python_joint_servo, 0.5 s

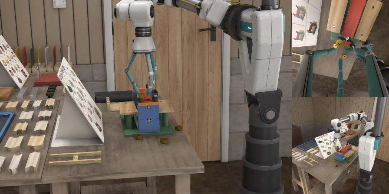R joints 121 49 -115 119 -76 79 80, 407 -145 181, 0 1 -100, -96 27 0, 40, tips 0 -26 199, 22 13 199, -23 14 200. Torso joints 331. Base. Camera 634 1594 588, -13 -96 -24, -99 14 -2
arm.servo_j([2.107, 0.854, -2.008, 2.073, -1.324, 1.371, 1.398])
arm.gripper.move(0.040)
arm.move_thumb(0.000, -0.026, 0.199)
arm.move_index(0.022, 0.013, 0.199)
arm.move_middle(-0.023, 0.014, 0.200)
torso.move(0.331)
base.move(0.000, 0.000, 0.000)

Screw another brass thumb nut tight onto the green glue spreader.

arm.servo_j([2.021, 0.709, -1.950, 2.110, -1.365, 1.323, 0.790])
arm.move_index(0.023, 0.012, 0.199)
